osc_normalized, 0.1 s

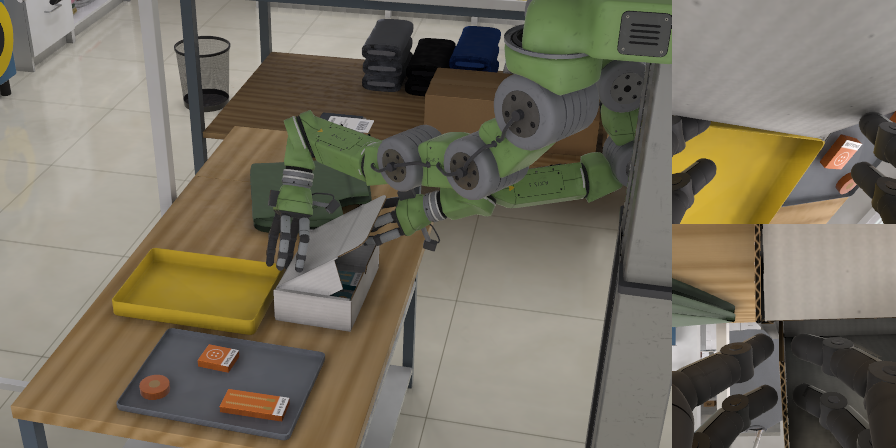R 434 -156 100, 91 0 -41, 0 100 0, 10, tips 18 -13 147, 18 12 146, -18 13 147, -18 -12 146. L 550 0 94, 3 53 -84, -45 76 47, 91, tips 18 54 147, 18 -53 147, -18 -53 147, -18 54 147. Base. Camera 40 1576 1141, 22 -84 -50, -97 -25 -1

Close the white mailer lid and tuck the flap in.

[0.000, 0.000, 0.000, 0.000, 0.000, 0.000, 0.82, 0.000, 0.001, -0.006, 0.000, 0.007, 0.000, 0.000, 0.000, -0.006, 0.000, -0.008, 0.000, 0.000, 0.000, 0.000, 0.000, 0.000, 0.000, -0.46, 0.000, 0.000, 0.000, 0.000, 0.000, 0.000, 0.000, 0.000, 0.000, 0.000, 0.000, 0.000, 0.000, 0.000, 0.000]
